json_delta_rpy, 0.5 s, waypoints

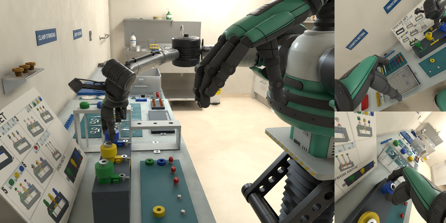R 556 -113 157, 1 0 -100, 22 -98 0, 32, tips 12 23 124, 25 68 125, 8 74 126, -10 43 56, -22 41 51. L 325 276 378, 0 0 -100, -100 0 0, 96, tips 15 12 123, 21 -106 124, 4 -106 125, -13 -107 122, -28 -104 102. Base. Camera 476 653 483, -11 -94 -32, -99 11 2

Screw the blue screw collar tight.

{"right": {"position": {"x": -3.9, "y": 0.2, "z": -0.4}, "rotation": {"roll": 0.1, "pitch": 0.4, "yaw": -0.7}, "grip": 0.40, "thumb": {"thumb_x": -4.7, "thumb_y": -3.4, "thumb_z": -0.4}, "index": {"index_x": 0.6, "index_y": 3.2, "index_z": -0.4}, "middle": {"middle_x": 0.3, "middle_y": 3.6, "middle_z": 0.3}, "ring": {"ring_x": -0.1, "ring_y": -0.4, "ring_z": -0.1}, "little": {"little_x": 0.4, "little_y": -0.1, "little_z": 0.2}}, "left": {"position": {"x": -1.5, "y": -0.2, "z": 0.3}, "rotation": {"roll": 0.0, "pitch": -0.1, "yaw": 0.0}}, "base": {"forward": 0.0, "left": 0.1, "turn_left": 0.0}}
